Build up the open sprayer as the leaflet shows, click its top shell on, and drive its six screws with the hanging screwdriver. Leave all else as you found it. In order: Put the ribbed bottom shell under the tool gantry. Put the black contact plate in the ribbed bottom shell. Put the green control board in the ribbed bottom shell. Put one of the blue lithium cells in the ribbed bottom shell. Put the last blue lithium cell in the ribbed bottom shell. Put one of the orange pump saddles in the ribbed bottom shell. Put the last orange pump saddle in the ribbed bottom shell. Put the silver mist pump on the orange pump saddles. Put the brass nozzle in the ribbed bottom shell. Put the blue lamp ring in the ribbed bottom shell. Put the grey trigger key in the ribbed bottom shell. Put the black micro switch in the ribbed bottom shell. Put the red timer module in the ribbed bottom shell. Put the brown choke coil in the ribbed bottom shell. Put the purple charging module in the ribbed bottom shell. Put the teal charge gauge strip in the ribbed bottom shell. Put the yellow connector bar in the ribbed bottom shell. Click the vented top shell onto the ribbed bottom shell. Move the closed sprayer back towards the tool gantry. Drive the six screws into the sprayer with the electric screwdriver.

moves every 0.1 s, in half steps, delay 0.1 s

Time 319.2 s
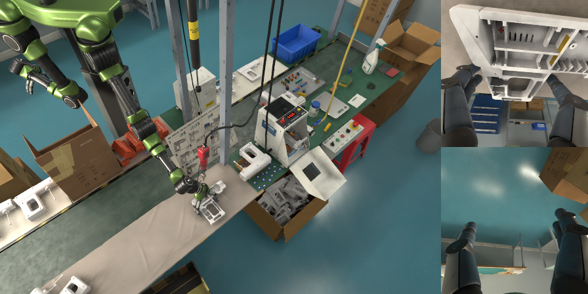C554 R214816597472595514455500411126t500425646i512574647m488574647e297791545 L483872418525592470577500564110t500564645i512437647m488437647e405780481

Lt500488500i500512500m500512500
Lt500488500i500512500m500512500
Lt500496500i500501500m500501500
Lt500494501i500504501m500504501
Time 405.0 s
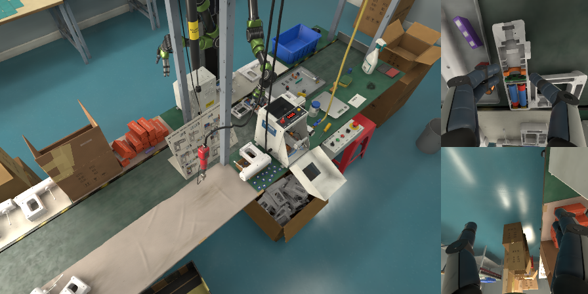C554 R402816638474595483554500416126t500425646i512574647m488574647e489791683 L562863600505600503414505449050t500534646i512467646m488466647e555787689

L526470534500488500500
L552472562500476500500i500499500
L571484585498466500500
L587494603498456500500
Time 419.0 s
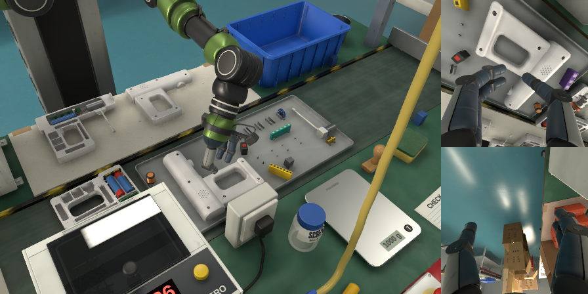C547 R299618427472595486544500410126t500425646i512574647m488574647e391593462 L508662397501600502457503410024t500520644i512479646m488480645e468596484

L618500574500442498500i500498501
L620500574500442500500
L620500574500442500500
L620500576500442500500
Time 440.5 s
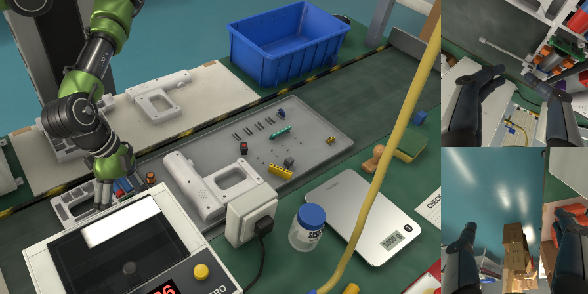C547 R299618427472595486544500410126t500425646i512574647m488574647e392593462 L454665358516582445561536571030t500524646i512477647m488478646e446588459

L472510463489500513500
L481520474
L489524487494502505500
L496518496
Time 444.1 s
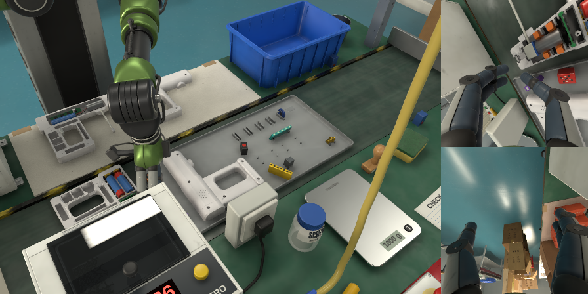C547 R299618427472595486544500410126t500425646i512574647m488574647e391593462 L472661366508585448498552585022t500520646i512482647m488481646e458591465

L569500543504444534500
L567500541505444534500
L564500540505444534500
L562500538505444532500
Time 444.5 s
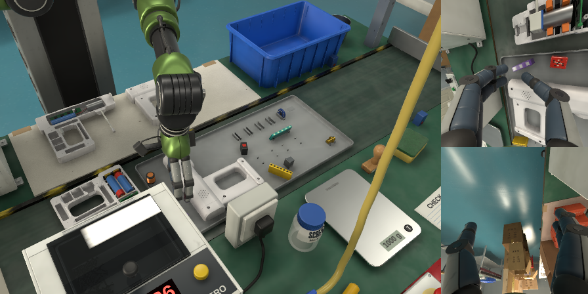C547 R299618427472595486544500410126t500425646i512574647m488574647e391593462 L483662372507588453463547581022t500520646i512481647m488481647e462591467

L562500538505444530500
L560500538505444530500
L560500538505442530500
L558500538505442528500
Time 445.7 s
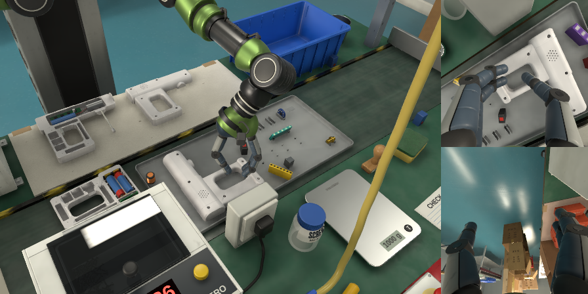C547 R299618427472595486544500410126t500425646i512574647m488574647e392593462 L514662391504595470400504499022t500520646i512481647m488481647e477591474

L556500536506438519500
L556500536508438517500
L556500536508438517500
L556500536508438517500
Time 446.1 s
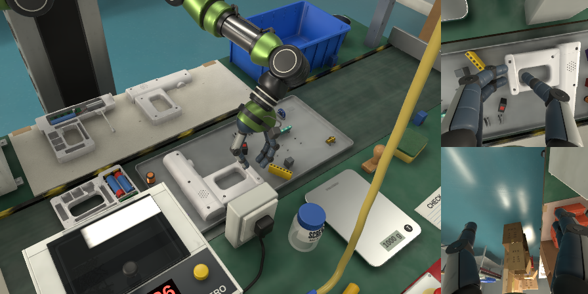C547 R300618427472595486544500410126t500425646i512574647m488574647e391593462 L525663397503597476408493462022t500520646i512481647m488481647e480592477

L556500536508438515500
L558500536507438513500
L558500536507436513500
L558500536507436511500
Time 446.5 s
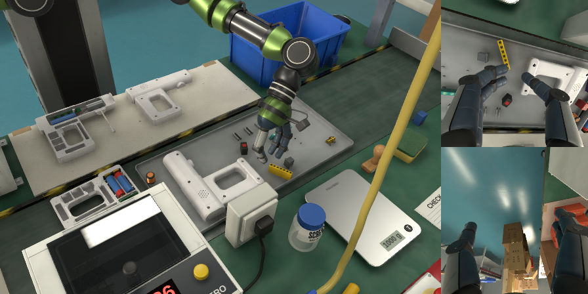C547 R300618427472595486544500410126t500425646i512574647m488574647e391593462 L535663403502598481430488430022t500520646i512481647m488481647e482592480

L560500538509436511500
L562498538509436509500
L562498540509436509500
L564500540509436507500
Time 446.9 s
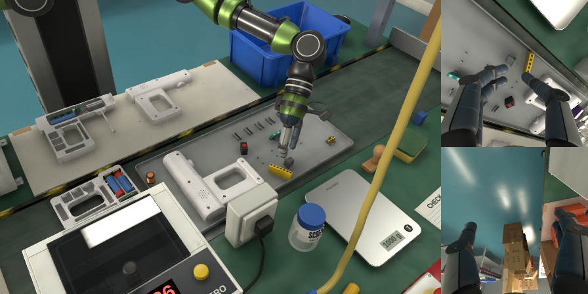C547 R300618427472595486544500410126t500425646i512574647m488574647e392593462 L546663410501599487463488408022t500520646i512481647m488481647e484592483

L565500542511436507500
L569500541511436505500
L571498543511436505500
L575500547510436503500
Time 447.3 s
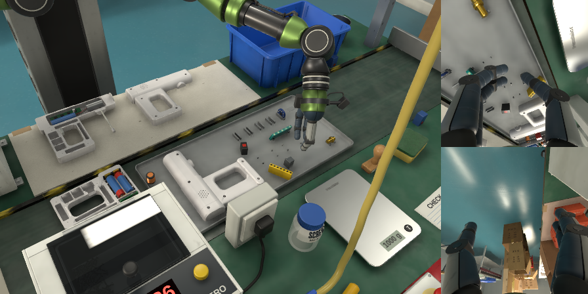C547 R300618427472595486544500410126t500425646i512574647m488574647e392593462 L560664418499600494507494400022t500520646i512481647m488481647e487591484

L577502548510436503500
L577504548510440501500
L575508547508444501500
L562512540508454499500
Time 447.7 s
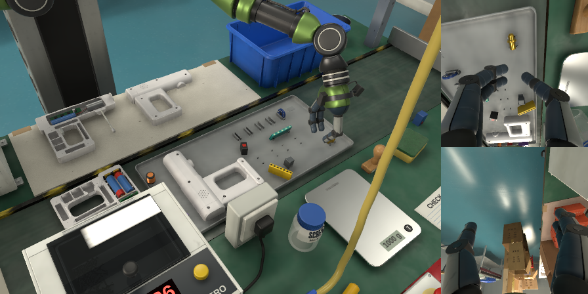C547 R300618427472595486544500410126t500425646i512574647m488574647e392593462 L572664425498600499539500408022t500520646i512481647m488481647e492588483

L549514531506466499500
L528510519504480500500
hold
hold
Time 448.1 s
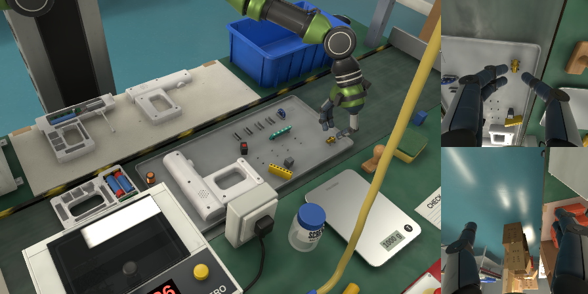C547 R300618427472595486544500410126t500425646i512574647m488574647e392593462 L580667430497600502556503417022t500520646i512481647m488481647e498585482

hold
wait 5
L496498500
L496498498
hold
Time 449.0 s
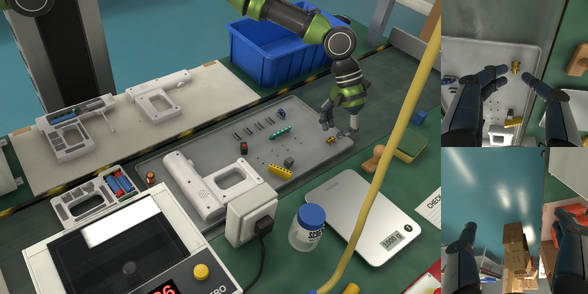C547 R300618427472595486544500410126t500425646i512574647m488574647e392593462 L580667430498600502556503417022t500520646i512481647m488481647e498585482

hold
hold
L498516500
L498534500
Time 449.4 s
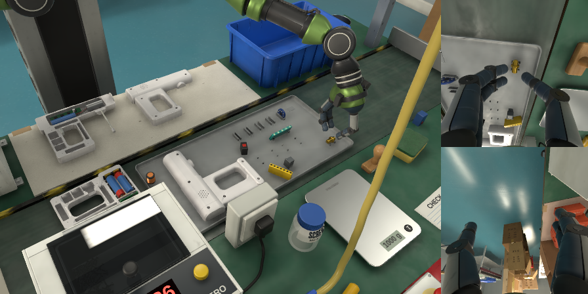C547 R300618427472595486544500410126t500425646i512574647m488574647e392593462 L580667430498600502556503417022t500520646i512481647m488481647e498585481

L498544500
L498540500500500498500
L498526500
hold
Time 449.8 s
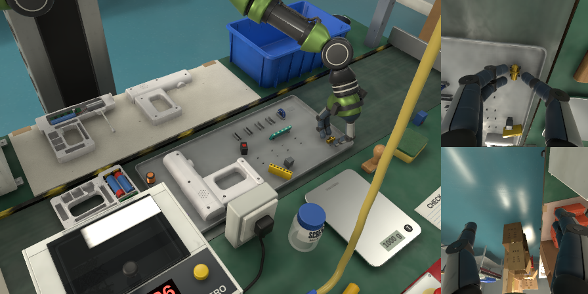C547 R300618427472595486544500410126t500425646i512574647m488574647e392593462 L580675430498600502556503417022t500520646i512481647m488481647e502582480

hold
L496498502
hold
hold
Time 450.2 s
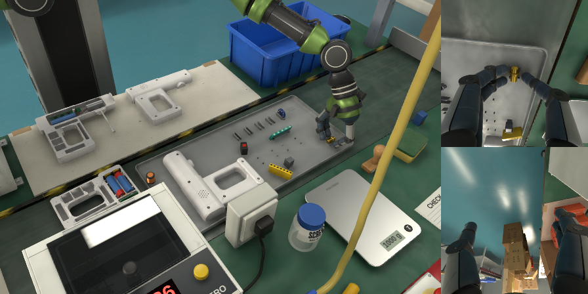C547 R300618427472595486544500410126t500425646i512574647m488574647e392593462 L580675430498600502556503417022t500520646i512481647m488481647e502582479

Lt500495500i500504500m500504500
Lt500494500i500505500m500505500
Lt500494500i500505500m500505500
Lt500494500i500505500m500505500
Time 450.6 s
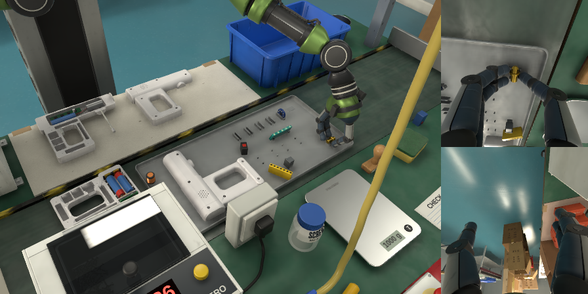C547 R300618427472595486544500410126t500425646i512574647m488574647e392593462 L580675430498600502556503417015t500516646i512484647m488484647e502582480

Lt500499499i500502500m500505500
Lt500497498i500502499m500501499
Lt500493497i500505498m500504498
Lt500489496i500508497m500506497
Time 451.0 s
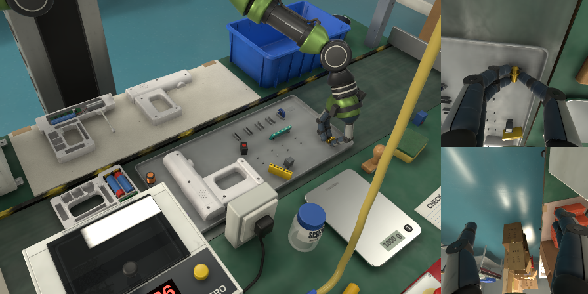C547 R300618427472595486544500410126t500425646i512574647m488574647e392593462 L580675430498600502556503417012t500515645i512486647m488487647e502582480

Lt500488495i500509496m500507497
Lt500490496
Li500510496
Lt500492497
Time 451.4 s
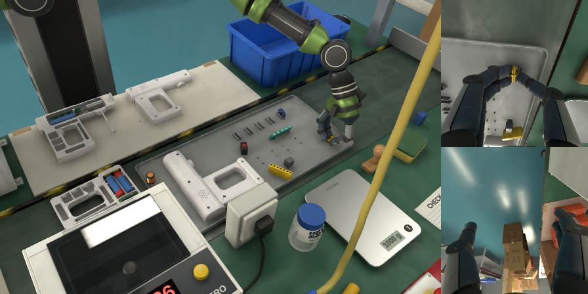C547 R300618427472595486544500410126t500425646i512574647m488574647e392593462 L580675430498600502556503417007t500512644i512486646m488488645e502582480

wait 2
L498474500
L496450498500502500500
L478428486500508500500
L455426472500518500500
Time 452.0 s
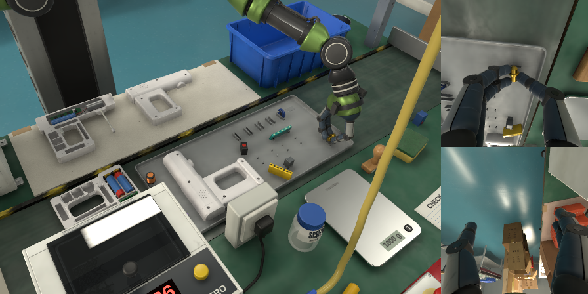C547 R300618427472595486544500410126t500425646i512574647m488574647e392593462 L580670430498600502556503417007t500512644i512486646m488489645e498585481

L425442455500526500500
L403466440500532500500
L390486431500536500500
L386496429500540500500
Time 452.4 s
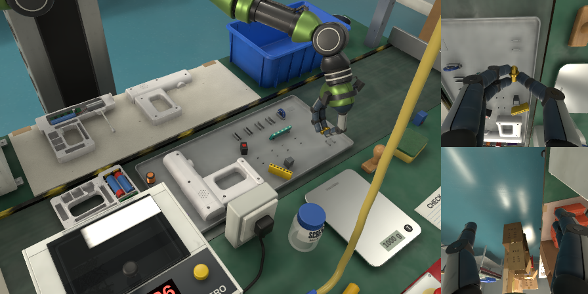C547 R300618427472595486544500410126t500425646i512574647m488574647e392593462 L569662423499600502545503411007t500512644i512486646m488489645e490589482

L386500429500542500500
L386502429498544500500
L386502429498546502500
L386502429498548502500
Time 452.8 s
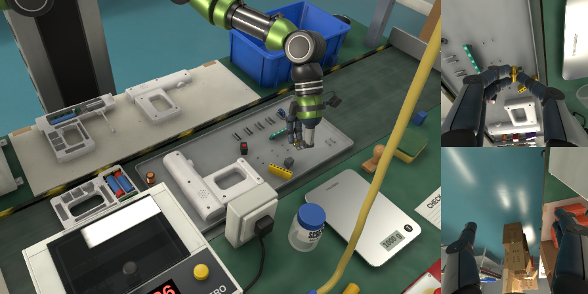C547 R300618427472595486544500410126t500425646i512574647m488574647e392593462 L547662409500600502518502402007t500512644i512486646m488489645e479593481

L384502430500548502500
L386502429500550500500
L386500429498550500500
L386500429498550500500
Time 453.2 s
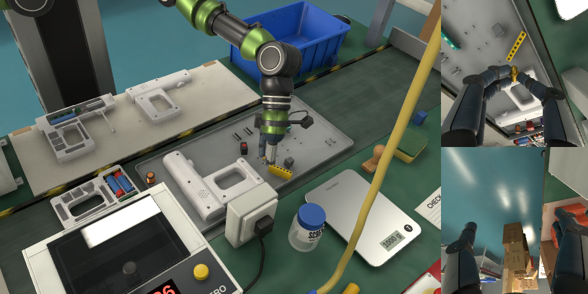C547 R300618427472595486544500410126t500425646i512574647m488574647e392593462 L529662398501600503492503400007t500512644i512486646m488489645e475594479

L386500429500550502500
L386500429500548502500
L388502429500548502500
L386502429500546500500
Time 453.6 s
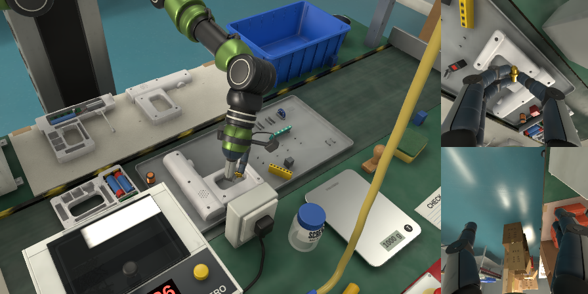C547 R299618427472595486544500410126t500425646i512574647m488574647e392593462 L507663384502600503459503409007t500512644i512486646m488489645e471592472

L386500429500544500500
L386500431500542500500i500511496m500505499
L389502433500540502500
L393502435498536502500
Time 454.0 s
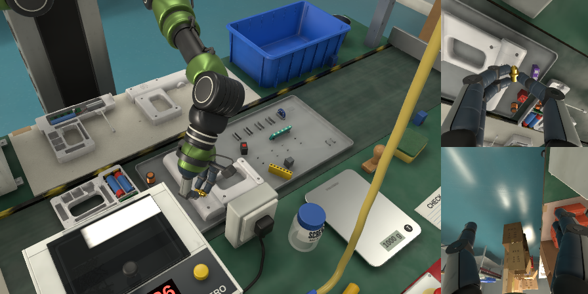C547 R299618427472595486544500410126t500425646i512574647m488574647e392593462 L487663372503600503436504423007t500512644i512486646m488489646e467588462

L405504441498530502500
L418508450498524500500
L438512462500518500500
L453516473500512500500
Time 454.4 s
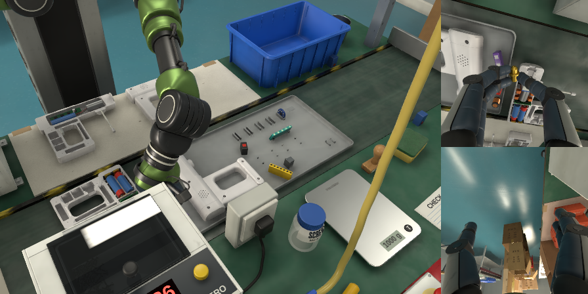C547 R299618427472595486544500410126t500425646i512574647m488574647e392593462 L472664363503600502424503435007t500512645i512486646m488489646e465584454

L472510485
hold
hold
Lt500493498m500505498
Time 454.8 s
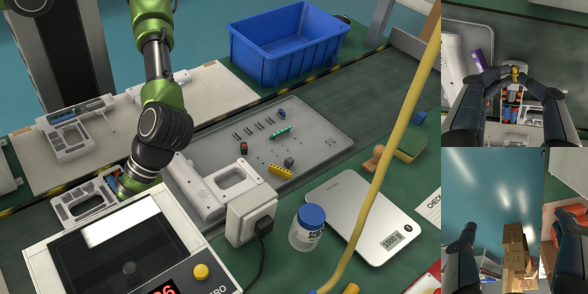C547 R299618427472595486544500410126t500425646i512574647m488574647e392593462 L465667359503600502421504439007t500512645i512486646m488489646e463580448

hold
L500500502500502500500
hold
L500498502
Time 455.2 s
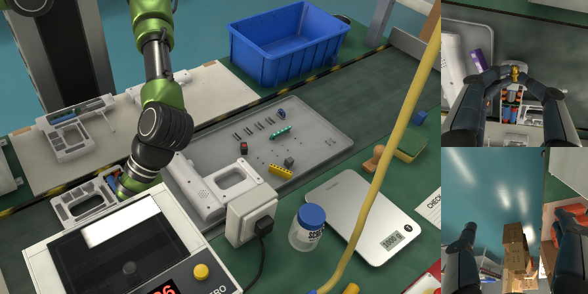C547 R299618427472595486544500410126t500425646i512574647m488574647e392593462 L466667359503600502420503440007t500513645i512487646m488489646e463580448

hold
hold
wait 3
L502500502
hold
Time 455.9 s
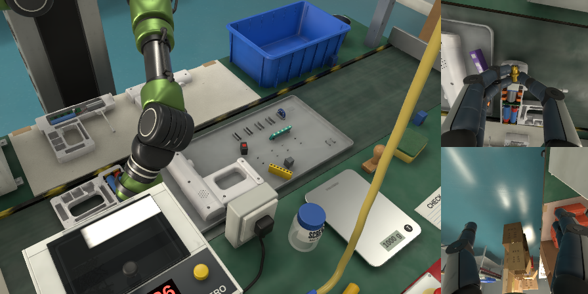C547 R299618427472595486544500410126t500425646i512574647m488574647e392593462 L466667359503600502420504440007t500513645i512487646m488489646e463580448

hold
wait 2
R498504502 L498496502
R498512502e500514500 Le499520508
R500524502e500526500 Le497536512
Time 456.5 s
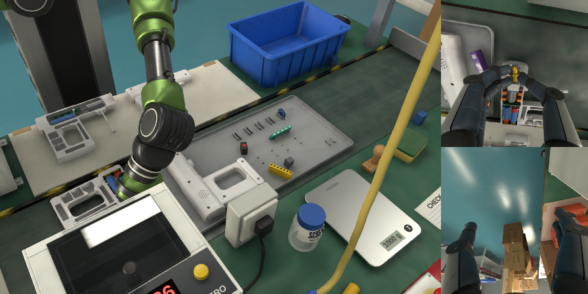C547 R299618427472595486544500410126t500425646i512574647m488574647e392593462 L466667359503600502420504440007t500513645i512487646m488489646e463580448

R500534502e498538500 Le498550516
R500538502e498542500 L500496502e497552514
R500540502e500542500 Le499552512
R500540502e500542500 Le499550510
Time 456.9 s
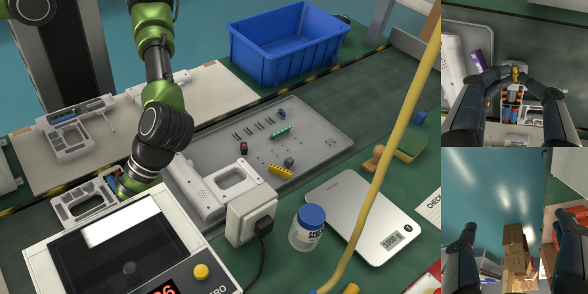C547 R299624427472595486544500410126t500425646i512574647m488574647e391598462 L466667359503600502420503440007t500513645i512487646m488489646e463587450

R500538504e500538500 L500498502e499544508
R498530504e500532500 Le500536504
R498520502e500522500 L500500502
R500510502e498512500
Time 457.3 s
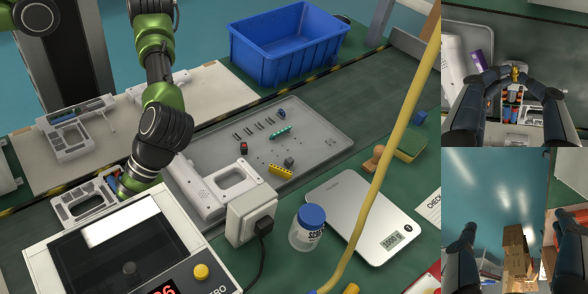C547 R299631427472595486544500410126t500425646i512574647m488574647e391606462 L466667359503600502420503440007t500513645i512487646m488489646e462596452

R500504502e500504502
hold
hold
L500502500504504504500
L502502500509508507500
